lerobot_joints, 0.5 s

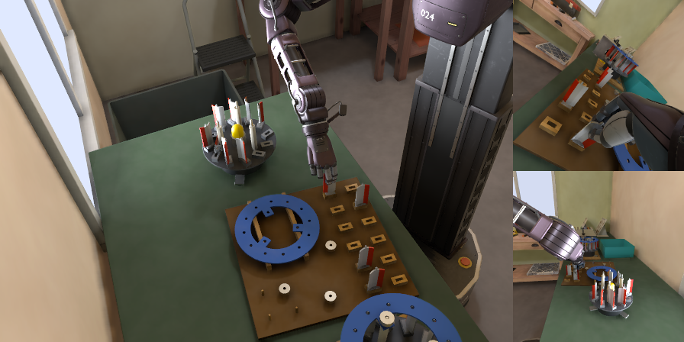R joints 55 46 -97 104 44 -24 23, 419 -49 937, 0 13 -99, 57 81 10, 0, tips 13 33 104, 20 44 105, 6 44 105, -9 35 50, -18 34 45. Torso joints 848. Base. Camera 1045 482 1853, -41 -54 -73, -73 67 -9
{"j1.pos": 55.1, "j2.pos": 45.6, "j3.pos": -97.2, "j4.pos": 104.2, "j5.pos": 43.6, "j6.pos": -24.5, "j7.pos": 23.3, "grip.pos": 0, "thumb_x.pos": 12.9, "thumb_y.pos": 33.1, "thumb_z.pos": 104.5, "index_x.pos": 20.3, "index_y.pos": 43.9, "index_z.pos": 105.4, "middle_x.pos": 5.7, "middle_y.pos": 44.3, "middle_z.pos": 105.4, "ring_x.pos": -8.8, "ring_y.pos": 34.6, "ring_z.pos": 49.6, "little_x.pos": -17.8, "little_y.pos": 33.7, "little_z.pos": 45.4, "t1.pos": 848.1, "forward.pos": 0.0, "left.pos": 0.0, "turn_left.pos": 0.0}

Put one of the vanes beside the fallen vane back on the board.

{"j1.pos": 55.4, "j2.pos": 45.7, "j3.pos": -97.0, "j4.pos": 104.8, "j5.pos": 43.7, "j6.pos": -25.1, "j7.pos": 23.5, "grip.pos": 8, "thumb_x.pos": 12.8, "thumb_y.pos": 28.3, "thumb_z.pos": 104.7, "index_x.pos": 20.3, "index_y.pos": 48.5, "index_z.pos": 105.6, "middle_x.pos": 5.8, "middle_y.pos": 49.5, "middle_z.pos": 105.6, "ring_x.pos": -9.0, "ring_y.pos": 34.7, "ring_z.pos": 49.2, "little_x.pos": -17.4, "little_y.pos": 33.7, "little_z.pos": 45.5, "t1.pos": 848.1, "forward.pos": 0.0, "left.pos": 0.0, "turn_left.pos": 0.0}
